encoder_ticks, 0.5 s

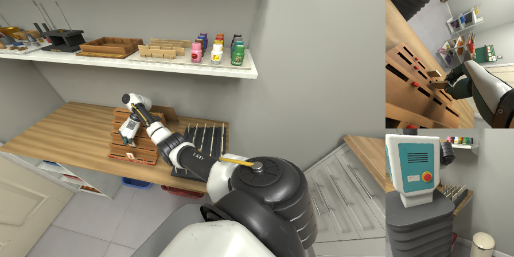R joints 53 3 54 49 -105 -122, 607 -128 132, 37 26 -89, -56 83 0, 2, tips 15 39 124, 24 55 126, 6 56 125, -10 43 56, -22 42 50. Torso joints 441. Base. Head -45 46. Camera 51 -60 686, 49 -49 -72, -70 -71 0
2651,2085,2661,2601,850,663,2,15,39,124,24,55,126,6,56,125,-10,43,56,-22,42,50,441,0,0,2048,1539,2568

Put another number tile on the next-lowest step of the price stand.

2666,2087,2623,2611,859,685,0,18,50,120,22,48,123,6,52,123,-11,43,56,-21,41,51,441,0,0,2048,1540,2569
